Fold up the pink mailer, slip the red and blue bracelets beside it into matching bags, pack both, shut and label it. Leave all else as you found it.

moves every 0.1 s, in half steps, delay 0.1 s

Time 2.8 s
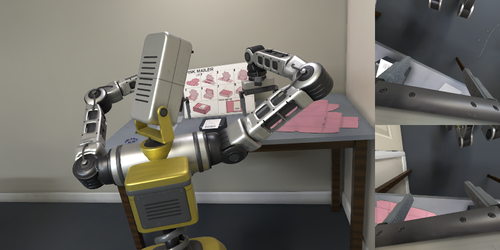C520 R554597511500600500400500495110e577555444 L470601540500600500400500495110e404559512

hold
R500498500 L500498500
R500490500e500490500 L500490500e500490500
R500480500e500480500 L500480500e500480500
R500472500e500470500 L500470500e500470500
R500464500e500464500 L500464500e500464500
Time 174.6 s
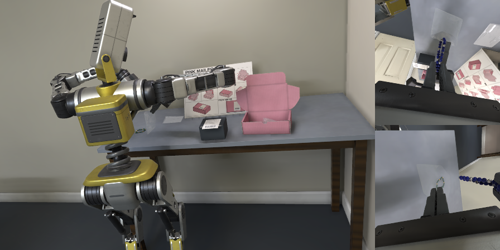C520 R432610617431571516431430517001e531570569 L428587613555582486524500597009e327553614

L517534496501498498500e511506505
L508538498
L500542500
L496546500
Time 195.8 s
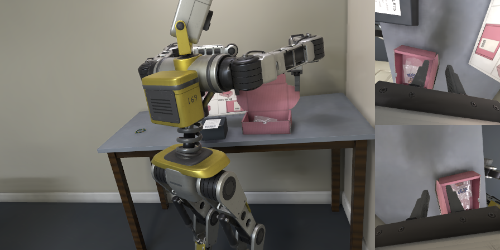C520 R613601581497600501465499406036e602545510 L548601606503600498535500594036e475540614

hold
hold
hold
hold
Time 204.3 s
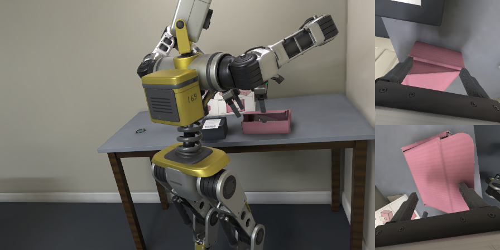C520 R571608567512594533467535412088e606530497 L546621587536592489532499595100e477520608

R498522492508500498500 L508544495e510548511
R499516494 L500536500e501538510
R499512497503500499500
hold
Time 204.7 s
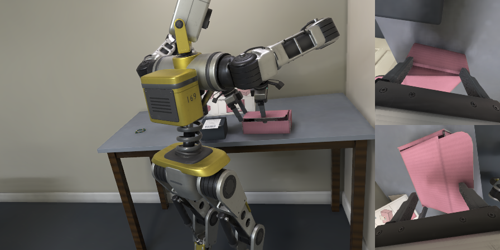C520 R570612565514592538468540414088e607532497 L549627586537592486535500594100e477529611

hold
hold
R503526499500500500500
R504550498503500499500e503526507
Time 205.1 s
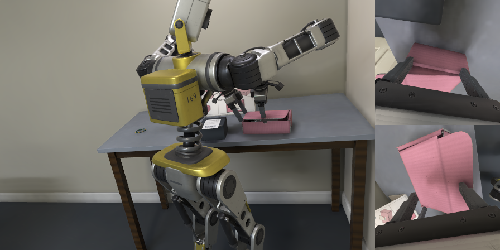C520 R570613565515591538468541415088e607533496 L549627586537592486535500594100e477529611

R504558498506500499500e502534508
R503550502509500496500
R504544505509500496500
R505544508509500496500
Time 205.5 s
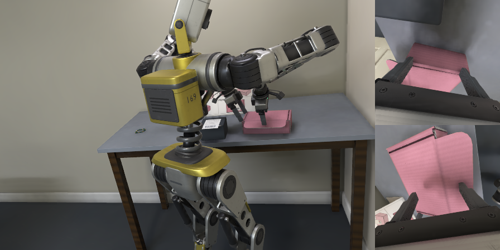C520 R570622564516590541468544416088e607539498 L549627586538592486535500594100e477529611

R506540506508500498500
R506530509507500497500
R508530510
R510528511
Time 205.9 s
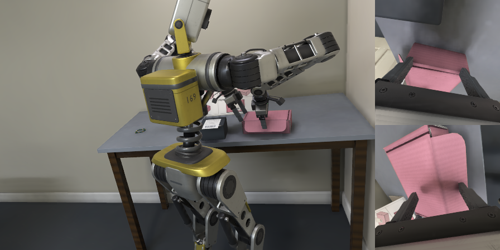C520 R570626565518586548470551419087e608544498 L549627586538592486535500594100e477529612

R510528511
hold
R510526511
R508526510
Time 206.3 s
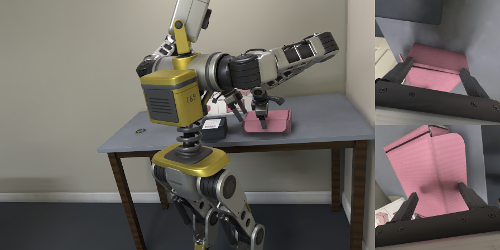C520 R570626566518587547470550419087e607544498 L549627586538592486535500594100e477529612

R503526495503500499500
R496526479499500502500
R493520470493502503500
R493506470484502507520
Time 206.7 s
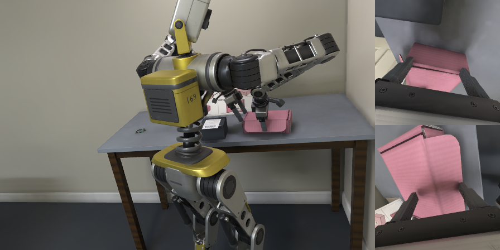C520 R569629563517588545470548418088e608545498 L549627586538592486535500594100e477529611

R498498485469500512500
R504494505460500515500
R507494523478500510500e484470530
R511504528502500501500e494490513
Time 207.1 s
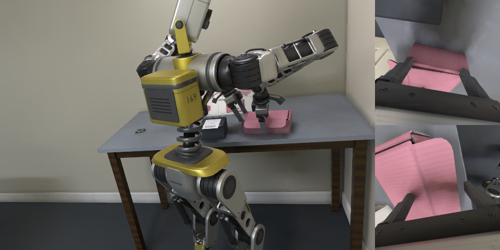C520 R568629559512594531467533412108e606540500 L549627586537592486535500594100e477529611

R514512527520500494500
R512512526528500489500
R513502532524500491500
R514490534
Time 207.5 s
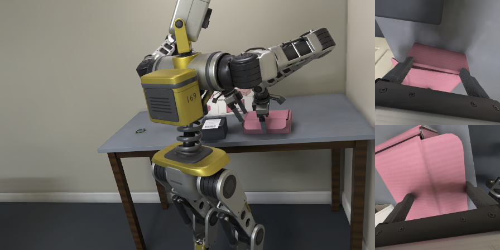C520 R570630564514593535467538413109e606541501 L549627586537592486535500594100e477529611

R513478532493500503500 L496536500
R512470526479500508495
R509468524476500509500
R508472521478500510487
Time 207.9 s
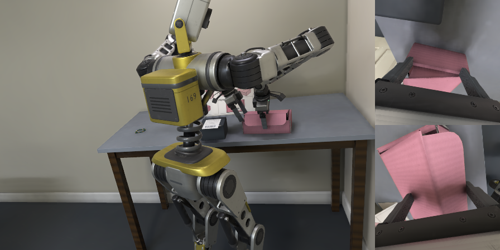C520 R572627568513593535468537413109e605538503 L549627586538592486535500594100e477529611

R508480521484500507500
R509488524490500505479
R507502519
R507512516493500503500
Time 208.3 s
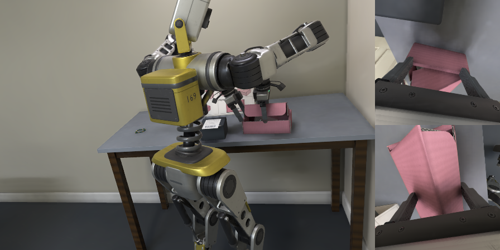C520 R573621572509597522466524409091e603534506 L549627586538592486535500594100e477529611

R506514513
hold
hold
R501508503
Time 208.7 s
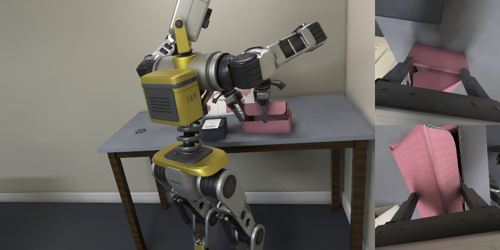C520 R574621575508598520466522408089e602535508 L549627586538591486535500594100e477529611

hold
R503510507495498504500
R505512508490496505500
R503518502481498507500
R501526494474498508503
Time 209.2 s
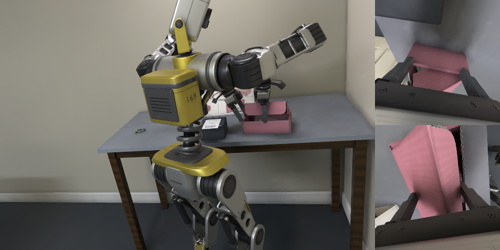C520 R574621575506598518467519408089e602536509 L549627586538592486535500594100e477529611

R498530487473498509500e486514522
R498530487477500507500e488514519
R499526490482500506500
hold
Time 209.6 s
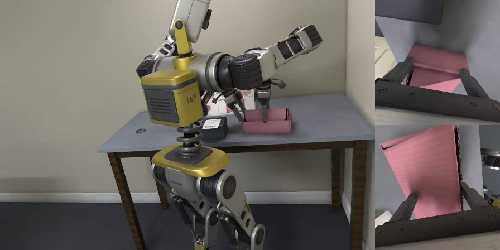C520 R574623574502600506467507406093e600537512 L549627586538591486535500594100e477529611

R502516497
hold
hold
R495496481492500502500
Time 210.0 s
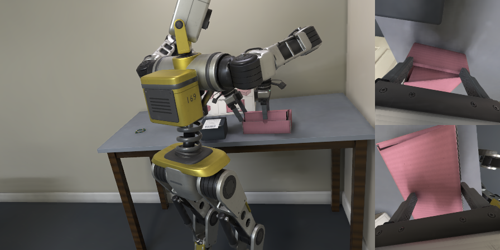C520 R573623574501600504467505406093e600538512 L549627586538591486535500594100e477529611

R487480459491500504500
R479474435
R477482427e518470459
R482508442497500501500
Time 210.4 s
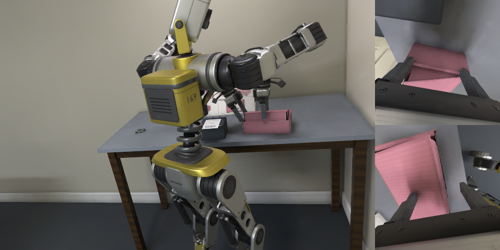C520 R570619564500600501467501406092e602535508 L549627586538592486535500594100e477529611

R489532468 L494528501
R495544485 L490494501e484508507
R500542496 L485452498e450506516
R500524500 L483418490504504498500e434496516
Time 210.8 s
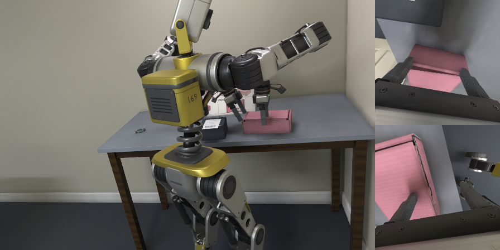C520 R568625557500600500467500406092e604535505 L548625586535593486535501594100e475530612

R500502500 L480414483511508490460e438480509
R503462499500504500500 L486440477519512481460e452490506
R511426497500508500460 L495464474524518473460e463508507
R530426490497526501460 L499480467529524464468e464540513
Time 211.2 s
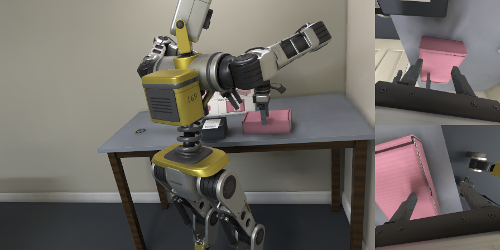C520 R569621557500600501465501406089e604534504 L545610583544590493540488591060e463528614

R548448480496546500471 L505484465535526458500e467558515
R565468474496562500500 L516488470538528453500e479566511
R572478471496568500500 L530488474542530451500
R577484470496572500500 L535488474542532451500
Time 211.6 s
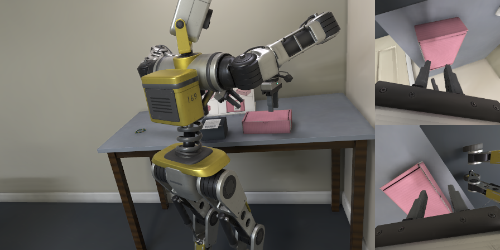C520 R579611553500600498434498425045e606528495 L546606576569573503547452574030e457538617

R577486470497572498500 L536486473540532450500
R577486470497572498500e508492453 L523486467540532450500
R576484469496572500500e506492457 L508488460543530449500
R574484471496572500500e509510454 L491486450543530449500
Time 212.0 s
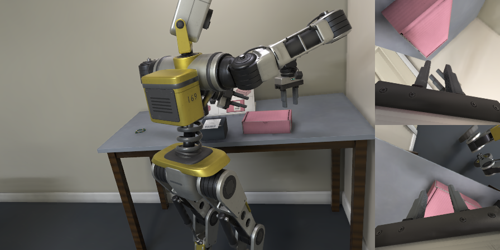C520 R596607547499600496405498469045e609527484 L552604569590543502538419544030e455554617

R574484471497572498500e510518457 L477486441541530452500
R576486469497572498500e506510464 L478490456528522466500
R574484471497572498500e502500471
R576484472496572500500e502506473 L499498497
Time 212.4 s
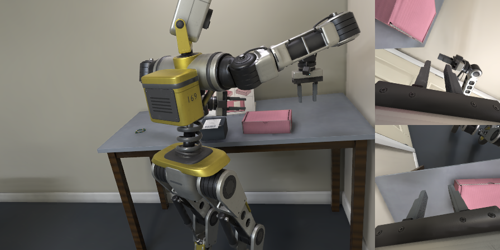C520 R612603540497600495402498522045e611528475 L548601560598516493518403517030e449568614

R576484472496572500500e504516474
R576484469496572500500
R573484470497570498500
R549490481498546499500
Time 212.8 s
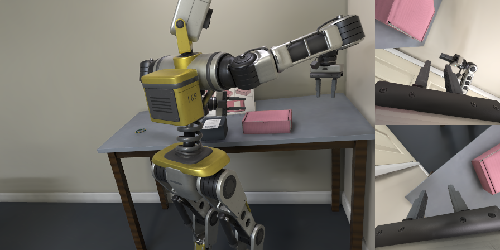C520 R628600534493600494427499569045e611531470 L549601560598516492517403517030e448568614

R520496494498518499500
R503500499
hold
hold
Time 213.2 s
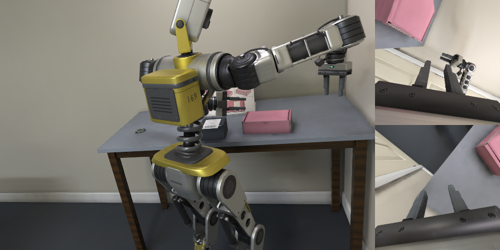C520 R632599532493600494438500578045e611531469 L549601560598516492517403517030e448568614

hold
B499500502
B497500511
B493500524
R499500502 B488500539
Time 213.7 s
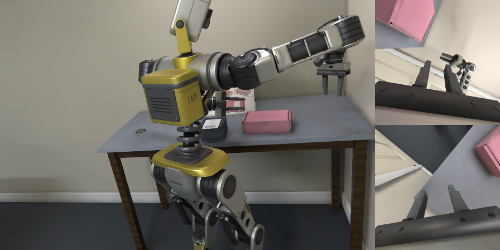C520 R631599534493600494436500577045e611531470 L547601560599516494517403518030e447568613

L497500501 B483499551
L497500501 B480499562
R499500502 B478498569
B477498574
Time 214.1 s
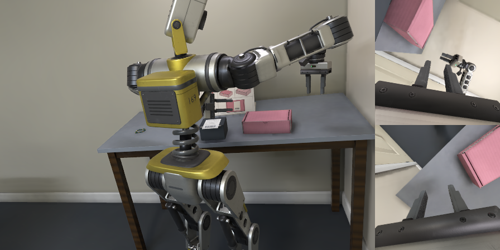C520 R619599551494600493425500566045e610531482 L532601563598516510514403520030e426568601

R499500502 B477498576
L500500500 B477499574
B479499569
B481499562
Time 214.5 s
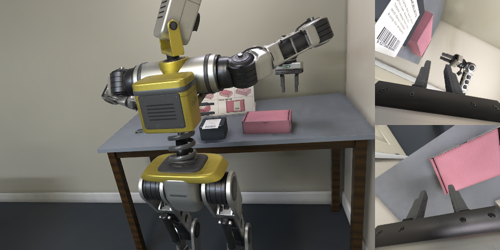C520 R601599569496600492413500550045e605531502 L513601563594516529510403523030e400568576

B484499552
B487499540
R501500498 B492500526
L503500499 B497500511
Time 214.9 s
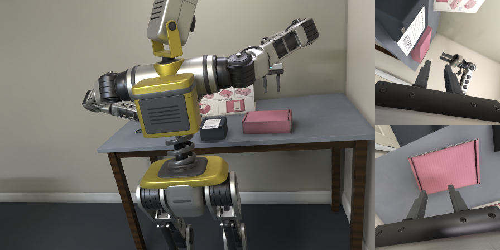C520 R583599580498600492406501535045e598531514 L497601560588516544506403524030e384568555

R504502498
R503502499
hold
hold
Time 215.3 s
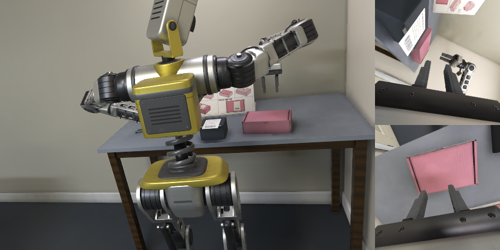C520 R582599580497600492406500534045e598531515 L497601560588516545506403524030e383568553

hold
hold
L503538499511500497500
L507578497519500495500e518562485
L509596496522502495500e528570485
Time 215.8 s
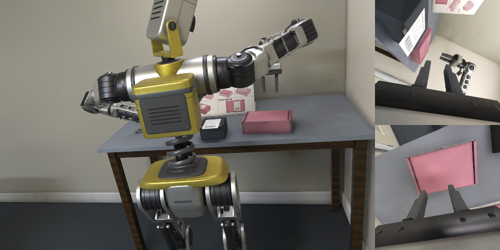C520 R582599580497600492406500534045e598531516 L497604560588514546505402521030e383571552

L512588496517502496500e533560488
L518564502499502502500
L527534510481500505500
L530514516478500505500
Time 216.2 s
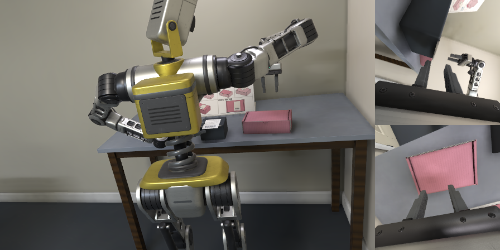C520 R582599581497600492406500534045e598531516 L499621559589507546503401510030e389583550

L528506515485500505500
L518502509492500505500
L506500501497500501470
L500500500
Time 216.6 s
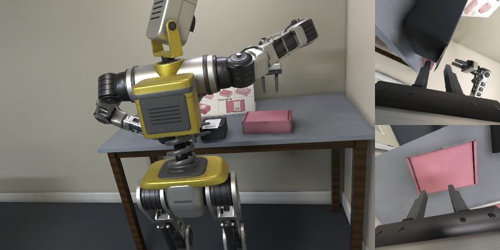C520 R582599581497600492406500534045e598531516 L505624562588516544506403523030e394582553

L499500502500500500500
hold
hold
hold
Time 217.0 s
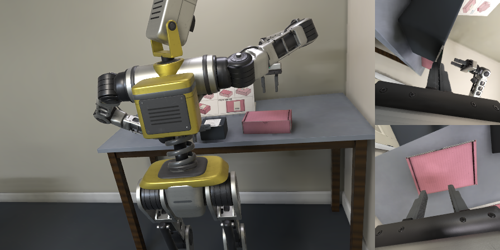C520 R582599580497600492406500534045e598531516 L505622562588515544505403522000e393582553

L498508499
L497492493
L496472488
L497440486e492468514
L502422492e498456522
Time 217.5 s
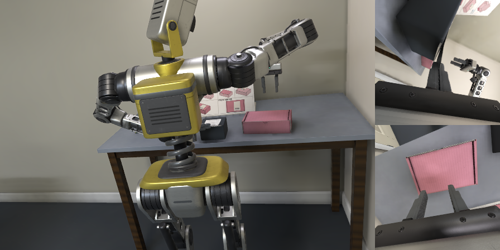C520 R582599581497600492406500534045e598531516 L505620561588516544506403523000e392581553

L532428501e525464532
L564446507500502500500e561478538
L594472511500504500500e589494538
L608496515500504500500e604508529
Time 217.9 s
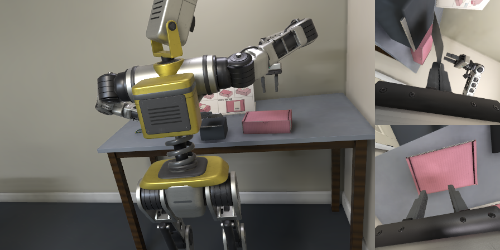C520 R582599580497600492406500534045e598531516 L511606561589516544506403523000e398574559

L614508516e608512519
R501502503 L614508516500504500500e609508511
R503520514 L615508515500504500500e605508501
R506538525 L617510516500504500500e605508494
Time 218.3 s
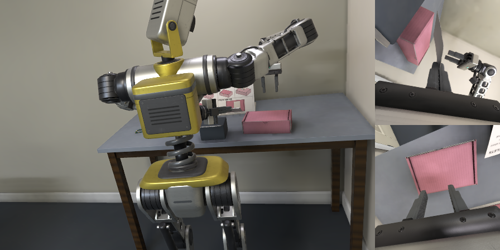C520 R582599581498600492406500534045e598531516 L535606564590516541507403523000e420575564

R508546533500498500500 L617510516500504500500e603508486
R508544533 L614510516500504500500e601506478
R505526519 L613510515e600506468
R503510507 L608516512500504500500e596510458
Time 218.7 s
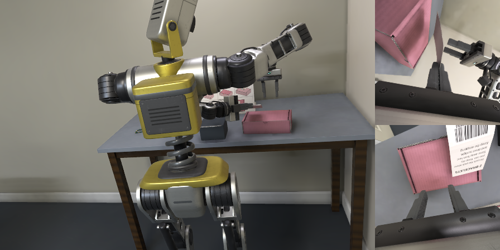C520 R583607586497600491406500533045e594535522 L557607567591516539507403523000e442577562

L579532502
R500500500 L542548493
L513538494499500502500
hold
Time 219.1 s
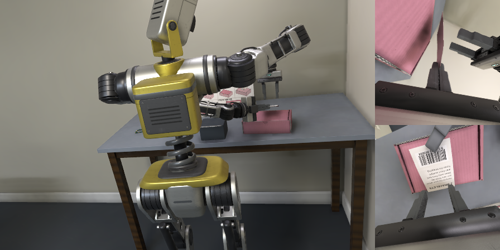C520 R584609588497600492406500533045e594536523 L577613568592516537507403523000e458581553

hold
hold
L497516493
R500504500 L496532488
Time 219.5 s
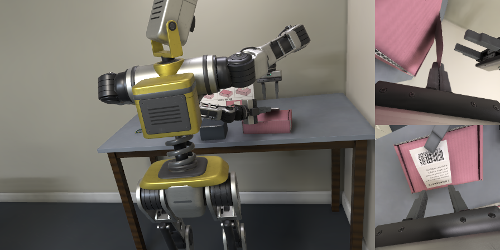C520 R584609588497600492406500533045e594536523 L577615568592516537508403523000e458582552

R499532494 L496536488
R497560489 L497530493
R496570488 L499518497
R496564491
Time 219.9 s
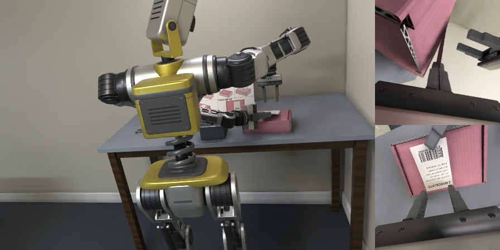C520 R583615587498600492406500533045e594538523 L576621566592516537508403523000e458587549

R498550496
R498536499
R500518500 L500500500
L501500498500500500512
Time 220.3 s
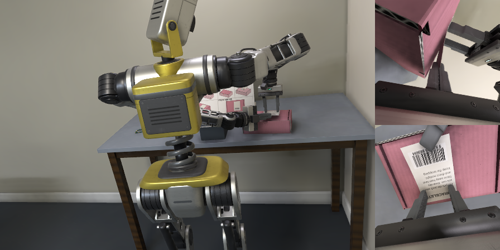C520 R583626585497600492406500533045e594543524 L576622566592516537508403523000e458588548

R500510500 L501502498
hold
hold
L496500495
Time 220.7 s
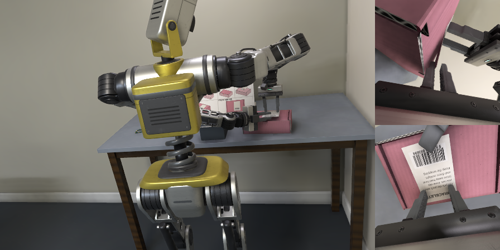C520 R583626585497600492406500533045e594543524 L576622566591516537508403523012e458588548

L475494487
L449486483500500500528e453490534
L431468486
R499508497 L422448489
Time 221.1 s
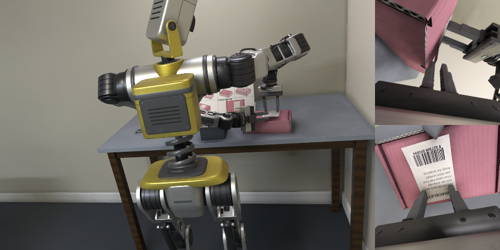C520 R583626585497600492406500533045e594543524 L573621564592516537508403523013e453587551

R497500486e505490491 L414438494
R492492471e515482476 L417438498
R487492457e521488470 L448458496
R484500453e523500467
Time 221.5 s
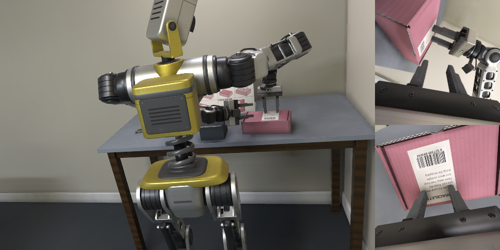C520 R582625583497600492406500533045e595542522 L554609561592516537508403523040e437580561

R489512468e516506474
R497516486e507510488
R499510497e502508497
R498508496
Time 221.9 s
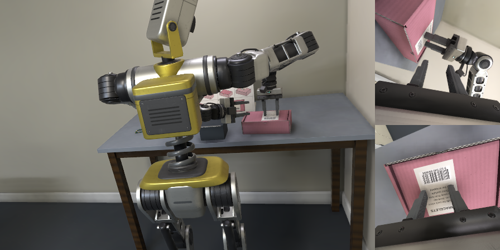C520 R580626576498600492406500533045e599542517 L551607561592516537508403523040e435578562

R493498484 L500502500
R488490469
R487492459
R485502456
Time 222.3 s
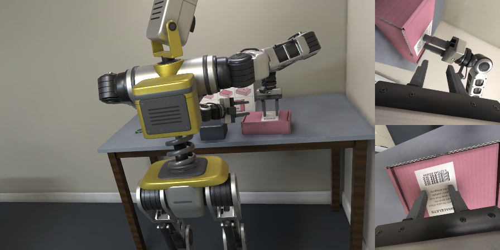C520 R578625573498600492406500533045e600542514 L551607561592516537508403523040e435579562

R488514469
R494516487
R499512497
R499504497
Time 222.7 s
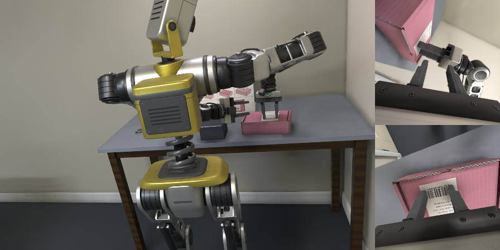C520 R576626567498600492406500533045e602542510 L551607561592516537508403523040e435578562

R502466497
R506422494
R519396488e512468461
R534400479e514470450
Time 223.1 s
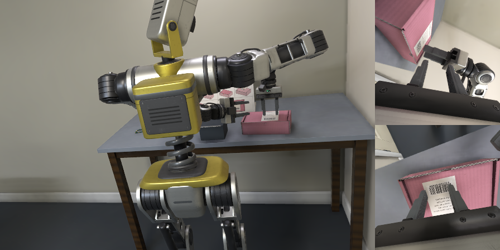C520 R577619566498600492406500533045e603540507 L551607561592516537508403523040e435579562

R547406473
R549416469
R533448481
R511482493
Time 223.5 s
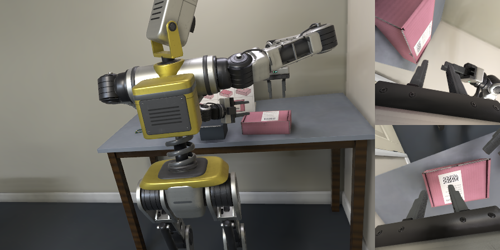C520 R586599561497600492406500533045e607536496 L551607561592516537508403523040e435579562

hold
hold
L485476498
L471452498e474462519
